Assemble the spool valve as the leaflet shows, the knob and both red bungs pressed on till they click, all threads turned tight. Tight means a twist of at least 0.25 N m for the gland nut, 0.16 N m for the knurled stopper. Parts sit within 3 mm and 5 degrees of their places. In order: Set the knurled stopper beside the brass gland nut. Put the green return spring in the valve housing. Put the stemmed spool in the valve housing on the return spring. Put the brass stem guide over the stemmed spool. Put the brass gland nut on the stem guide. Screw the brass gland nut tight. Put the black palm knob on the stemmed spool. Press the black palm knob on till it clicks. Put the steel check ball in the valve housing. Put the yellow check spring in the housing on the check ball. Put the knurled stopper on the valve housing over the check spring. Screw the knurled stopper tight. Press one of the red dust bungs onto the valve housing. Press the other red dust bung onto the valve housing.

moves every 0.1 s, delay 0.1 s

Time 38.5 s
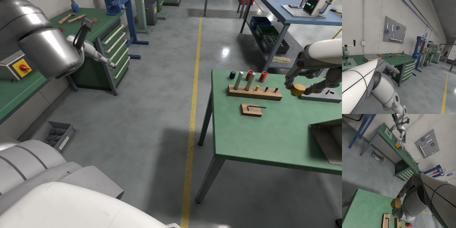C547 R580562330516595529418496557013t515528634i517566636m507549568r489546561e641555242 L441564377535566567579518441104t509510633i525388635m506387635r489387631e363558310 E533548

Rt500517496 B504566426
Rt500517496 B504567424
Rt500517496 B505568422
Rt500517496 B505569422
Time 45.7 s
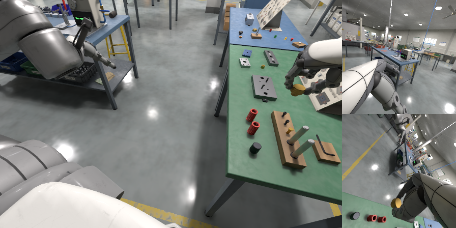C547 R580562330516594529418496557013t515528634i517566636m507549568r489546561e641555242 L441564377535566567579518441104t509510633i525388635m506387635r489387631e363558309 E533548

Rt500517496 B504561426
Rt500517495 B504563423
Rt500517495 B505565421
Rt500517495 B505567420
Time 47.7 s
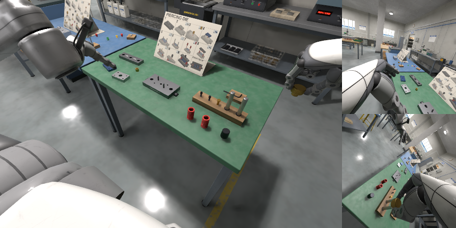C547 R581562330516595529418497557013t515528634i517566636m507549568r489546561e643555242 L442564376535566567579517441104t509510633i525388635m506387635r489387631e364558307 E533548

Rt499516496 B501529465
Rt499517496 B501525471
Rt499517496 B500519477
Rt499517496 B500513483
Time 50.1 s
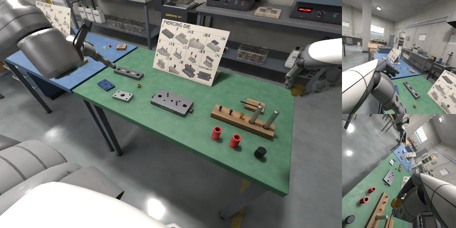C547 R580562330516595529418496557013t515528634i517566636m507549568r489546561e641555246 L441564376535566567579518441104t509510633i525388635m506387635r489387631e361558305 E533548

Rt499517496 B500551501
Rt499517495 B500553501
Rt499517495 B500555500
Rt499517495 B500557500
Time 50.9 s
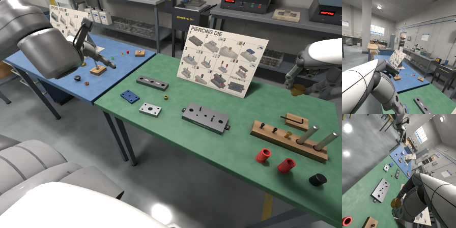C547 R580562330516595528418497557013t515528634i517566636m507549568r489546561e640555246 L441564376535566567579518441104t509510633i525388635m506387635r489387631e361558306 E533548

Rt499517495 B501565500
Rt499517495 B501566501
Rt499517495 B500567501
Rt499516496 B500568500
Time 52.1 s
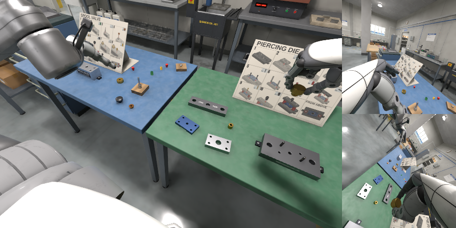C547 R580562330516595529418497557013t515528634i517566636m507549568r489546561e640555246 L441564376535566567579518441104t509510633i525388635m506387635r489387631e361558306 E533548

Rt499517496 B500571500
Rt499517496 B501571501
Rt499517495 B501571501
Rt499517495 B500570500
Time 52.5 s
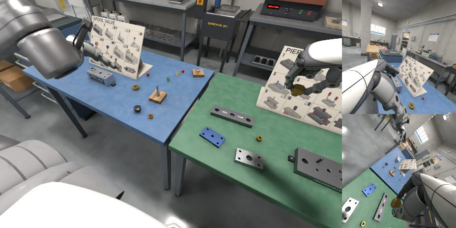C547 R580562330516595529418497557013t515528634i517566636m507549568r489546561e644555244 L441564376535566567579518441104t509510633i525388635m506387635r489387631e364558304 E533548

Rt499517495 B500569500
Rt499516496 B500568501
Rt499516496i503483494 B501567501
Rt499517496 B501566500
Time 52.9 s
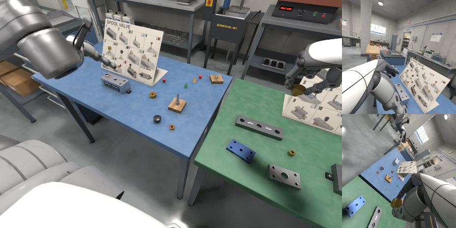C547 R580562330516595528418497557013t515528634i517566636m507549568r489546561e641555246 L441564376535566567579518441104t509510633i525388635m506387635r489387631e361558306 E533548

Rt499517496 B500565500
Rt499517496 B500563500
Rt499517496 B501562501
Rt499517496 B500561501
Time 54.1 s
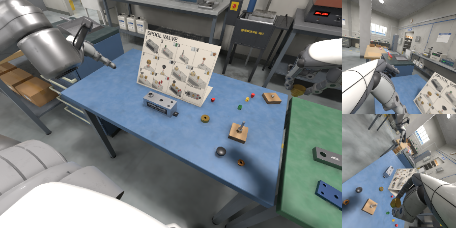C547 R580562330516595528418497557013t515528634i518566636m507549568r489546561e642555245 L441564376535566567579517441104t509510633i525388635m506387635r489387631e362558305 E533548

Rt499517495 B501542500
Rt499517495 B501539500
Rt499516496 B500537501
Rt499516496i501483494 B500534501
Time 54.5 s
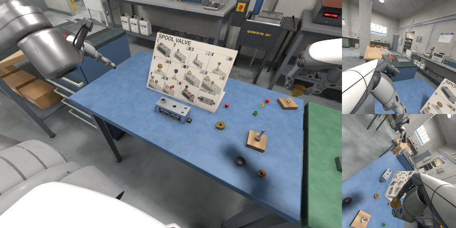C548 R580562330516595528418497557013t515528634i518566636m507549568r489546561e642555245 L441564376535566567579517441104t509510633i525388635m506387635r489387631e362558304 E533548

Rt499516496 B500531500
Rt500517496 B500528500
Rt500517496 B500526500
Rt500517496 B500523500
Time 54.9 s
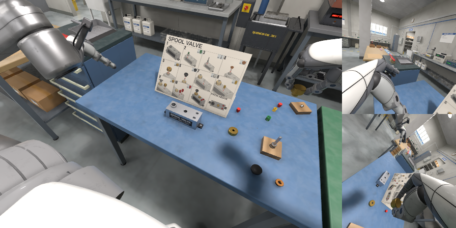C547 R581562330516595528418497557013t515528634i517566636m507549568r489546561e643555244 L441564376535566567579517441104t509510633i525388635m506387635r489387631e363558305 E533548

Rt500517495 B500520500
Rt500517495 B500517500
Rt500517495 B500514500
Rt500516496 B500511500
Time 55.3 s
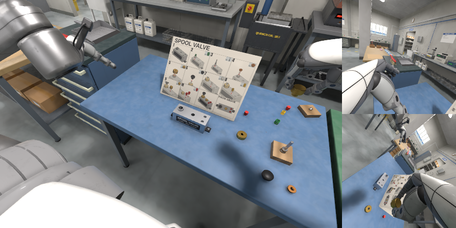C548 R580562330516595528418497557013t515528634i517566636m507549568r489546561e643555244 L441564376535566567579517441104t509510633i525388635m506387635r489387631e364558304 E533548

Rt500516496 B500508500
Rt500517496 B500505500
Rt500517496
Rt500517496
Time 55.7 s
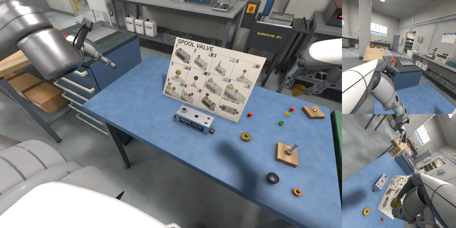C548 R581562330516595528418497557013t515528634i517566636m507549568r489546561e644555243 L441564376535566567579517441104t509510633i525388635m506387635r489387631e364558304 E533548

Rt500517496
Rt500517495
Rt500517495
Rt500517495
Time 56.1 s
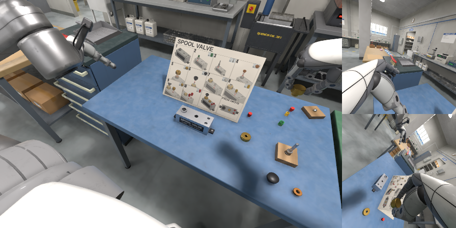C547 R580562330516595528418497557013t515528634i517566636m507549568r489546561e643555244 L441564376535566567579518441104t509510633i525388635m506387635r489387631e364558304 E533548

Rt500516496
Rt500516496
Rt500517496
Rt500517496
Rt500517496
Rt500517496 B505507501
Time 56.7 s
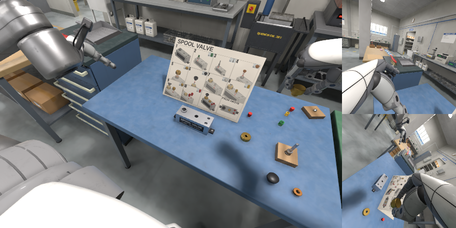C547 R580562330516595528418497557013t515528634i517566636m507549568r489546561e643555244 L441564376535566567579518441104t509510633i525388635m506387635r489387631e364558304 E533548

Rt500517496 B515518503
Rt500517495 B524528505
Rt500517495 B531536506
Rt500517495 B535542507
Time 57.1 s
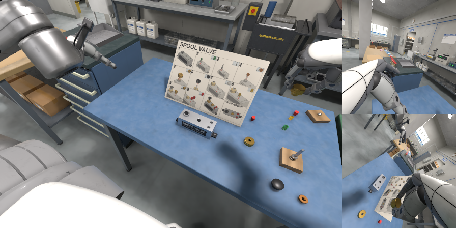C547 R580562331516594529418496557013t515528634i517566636m507549567r489546561e642555249 L441564377535566567579518441104t509510633i525388635m506387635r489387631e362558308 E533548

Rt500516496 B535543507
Rt500516496 B533539506
Rt500517496 B527532505
Rt500517496 B519523504
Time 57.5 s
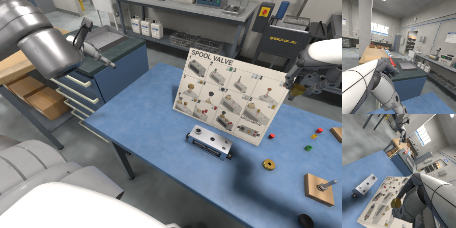C548 R580562330516595528418497557013t515528634i517566636m507549567r489546561e644555244 L441565376536566566579517441104t509510633i525388635m506387635r489387631e364558304 E533548

Rt500517496 B509511502
Rt500517496
Rt500517495
Rt500517495
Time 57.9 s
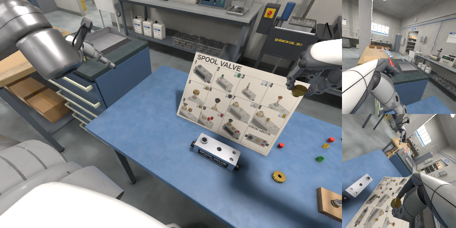C548 R581562329516595528418497557013t515528634i517566636m507549567r489546561e644555243 L441564375535566567579518441104t509510633i525388635m506387635r489387631e364558303 E533548

Rt500517495
Rt500516496
Rt500516496
Rt500517496
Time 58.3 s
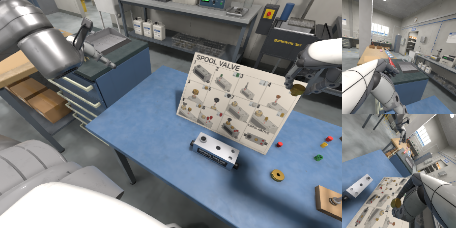C548 R580562330516595528418497557013t515528634i517566636m507549567r489546561e643555244 L441565376535566566579517441104t509510633i525388635m506387635r489387631e364558304 E533548

Rt500517496
Rt500517496
Rt500517496 E499500
Rt500517496 E486502
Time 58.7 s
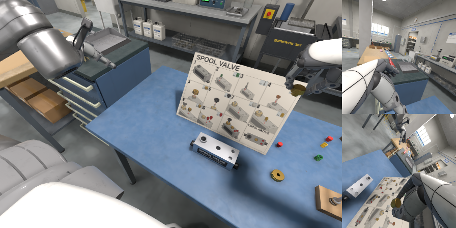C547 R580562330516595529418497557013t515528634i517566636m507549567r489546561e643555244 L441564376535566567579518441104t509510633i525388635m506387635r489387631e364558304 E533548

Rt500517495 E459507
Rt500517495 E426513
Rt500517495 E399517
Rt500516496 E387519
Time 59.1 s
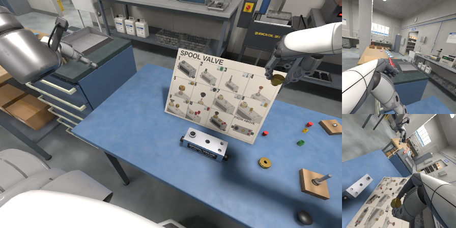C549 R559561345510595531408497540013t515528634i517566636m507549567r489546561e638554272 L414564362521566572589518458104t509510633i525388635m506387635r489387631e352558276 E521550

Rt499516496 E394517
Rt500517496 E419513
Rt500517496
Rt500517496
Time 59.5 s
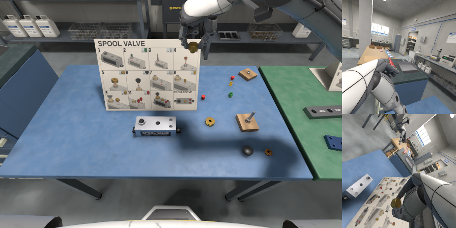C553 R507560360496595532400497498013t515528634i517566636m507549567r489546561e609553327 L367562315489566575598518499104t509510633i525388635m506387635r489387631e347557211 E497554

Rt500517496
Rt500517495
Rt500517495
Rt500517495
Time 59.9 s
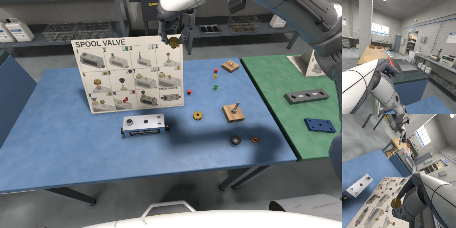C554 R501560360495595532400497494013t515528634i517566636m507549567r489546561e605553332 L364562309486566574598518503104t509510633i525388635m506387635r489387631e348556204 E494554

Rt499516496
R502504497500499500500t499516496
R505517492500497500500t499517496
R509531487500495500500t499517496
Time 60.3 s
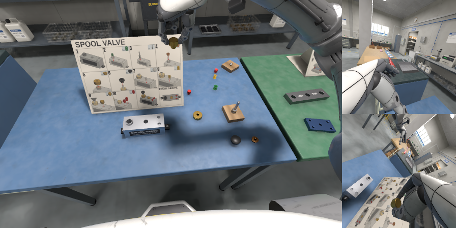C554 R502562359494595532400497492013t515528634i517566636m507549567r489546561e606555331 L364562309486566574598517503104t509510633i525388635m506387635r489387631e349556204 E494554

R511541483500494500500t499517496
R512547481500493500500t499517496
R512548480500493500500t499517495
R511548480500493500500t499517495
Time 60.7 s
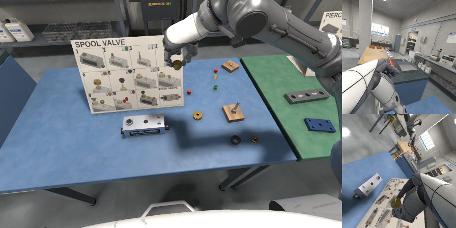C554 R505578353492595532401497484013t515528634i517566636m507549567r489546561e612565326 L364562309486566574598518503104t509510633i525388635m506387635r489387631e348556204 E494554

R511548480499492500500t499517495
R512548481499492500500t499517496
R512548481500493500500t499517496
R511548481500493500500t499517496
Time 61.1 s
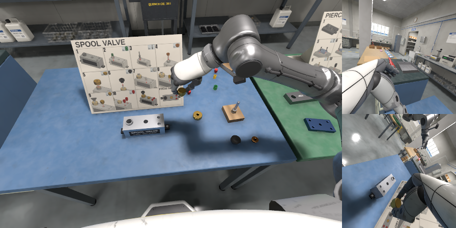C554 R510603344488595530404497472013t515528634i517566636m507549567r489546561e621581313 L364562309486566574598517503104t509510633i525388635m506387635r489387631e348556204 E494554

R511548480500492500500t499517496
R511548482500493500500t499517495
R510547484500494500500t499517495
R508542486500494500500t499517495
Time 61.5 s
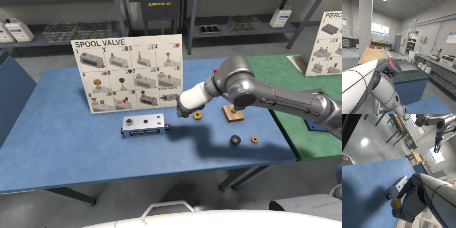C554 R514622337485595529407496462013t515528634i517566636m507549567r489546561e624589305 L364562310486566574598517503104t509510633i525388635m506387635r489387631e348556205 E494554

R505530491500496500500t499517496
R503518496t499517496
R501510498500499500500t499517496
R501506499t499517495
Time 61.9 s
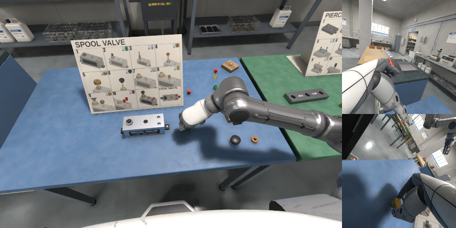C554 R516637333483595528410496457013t515528634i517566636m507549567r489546561e626595299 L364562310486566574598518503104t509510633i525388635m506387635r489387631e348556205 E494554

R501505499t499517495
R501503499t499517495
R501501499t499517496
Rt499517496
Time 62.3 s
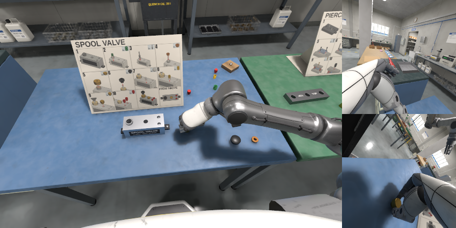C554 R516639333483595527410496456013t515528634i517566636m507549567r489546561e626595298 L364562310486566574598518503104t509510633i525388635m506387635r489387631e348556205 E494554

Rt499517496
Rt499517496
Rt500510498i502490497
Rt500502500i500498500
R501500499500501500500t500499500i500501500
hold
Rt500499500i500501500
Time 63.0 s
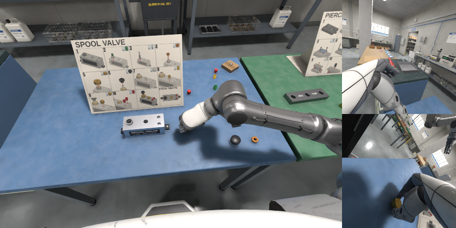C554 R516639333483595527410496457016t514526634i517568636m507549567r489546561e626595298 L364562310486566574598518503104t509510633i525388635m506387635r489387631e348556205 E494554

Ri500501500
Rt499496500i499504500
Rt499493500i500510499m500500502r500498504
R500493499t499491499i500512499m500498507r500497507e499500501
R501478500t499494500m500497507r500497507e501492506
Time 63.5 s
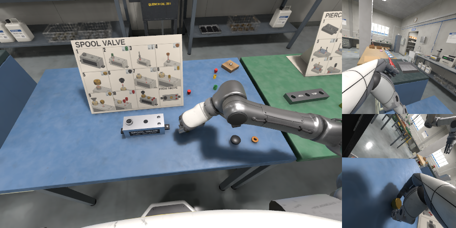C554 R516638333483595528410496457027t513520634i516577635m507548570r489544564e626596298 L364562310486566574598518503104t509510633i525388635m506387635r489387631e348556205 E494554

R505469507500501500500t500498500m500498508r500499506e505483509
R515471521500505500500t500501500m500500506r500500504
R524480534500510500500t501503500m500501505
R528490541500512501500
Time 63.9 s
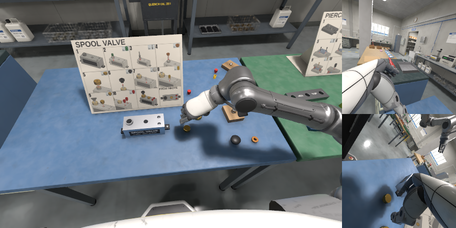C554 R522627342486595529407497464029t513518634i516581635m507547579r489543571e629587300 L364562310486566574598518503104t509510633i525388635m506387635r489387631e348556205 E494554

R530497544501512501500
R531499545501513500500
R530499545501513500500
R530499545501513500500r500500501
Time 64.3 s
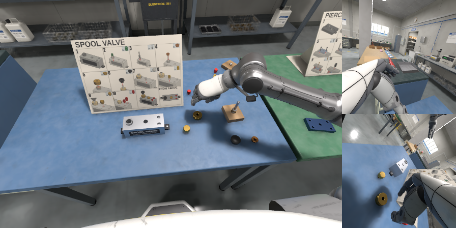C554 R533626360490595531402496481028t514520634i516581635m507547580r489543571e632584299 L364562310486566574598518503104t509510633i525388635m506387635r489387631e348556205 E494554

R531499545501513500500
R531499545501513499500
R530500545501513499500
R528504544501513500500
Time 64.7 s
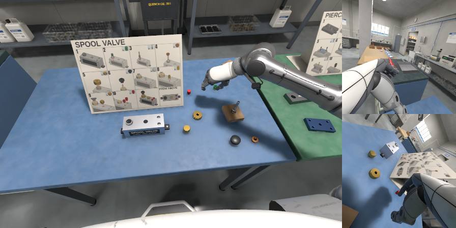C554 R549626383497595532400496502028t514520634i516581635m507547580r489543572e631581301 L364562310486566574598518503104t509510633i525388635m506387635r489387631e348556205 E494554

R524508537501512500500
R516511523502508499500
R508511510502505499500
R503507503
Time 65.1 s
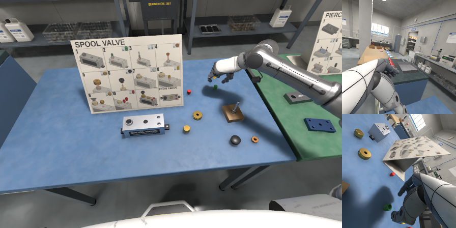C554 R556630394501594533401496515028t514520634i516581635m507547580r489543572e629583303 L364562309486566574598518503104t509510633i525388635m506387635r489387631e348556204 E494554

hold
hold
R500500499500500500500
hold
R501502500t501502500i500498500
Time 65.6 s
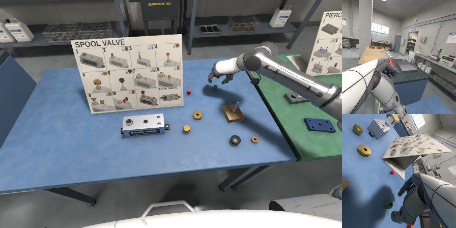C554 R556631395501594533401496516028t514520634i516581635m507547580r489543572e628584303 L364562309486566574598518503104t509510633i525388635m506387635r489387631e348556204 E494554

R500510501t501505500i500496500
R499517501i500496500
R499517500t501504500i500496500
R500513499t501503500i500496500
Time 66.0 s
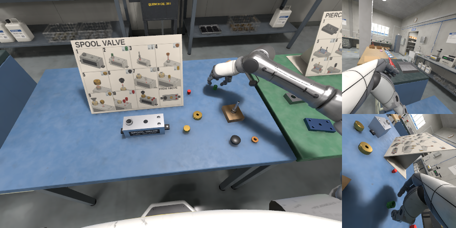C554 R556637395501594533401496516022t514524634i517578635m507547580r489543572e627587303 L364562309486566574598518503104t509510633i525388635m506387635r489387631e348556204 E494554

Rt501503500i500496500
Rt501503500i500496500
Rt501503500i500496500
Rt501503500i500496500
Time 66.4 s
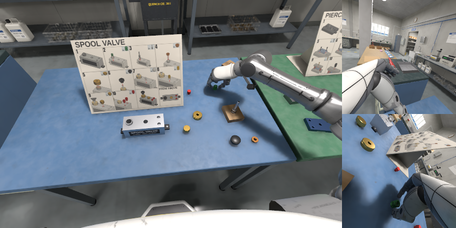C554 R556639395501594534401496516016t515528634i517574635m507547580r489543572e626588303 L364562309486566574598518503104t509510633i525388635m506387635r489387631e348556204 E494554

Rt501504500i500496500
Ri500496500
Rt501504500i500496500
Ri500495500
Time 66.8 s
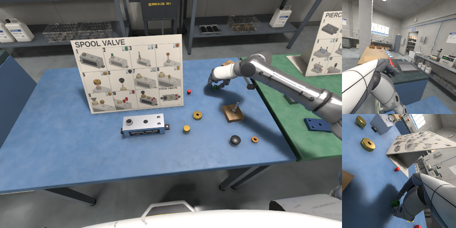C554 R556639395501594534401496516011t515531634i517569635m507547580r489543572e626587303 L364562309486566574598518503104t509510633i525388635m506387635r489387631e348556204 E494554

Rt501503500i500495500
Rt500503500i500495500
Rt500501499i500498499
Rt500506499i501494498m500500499r500501498
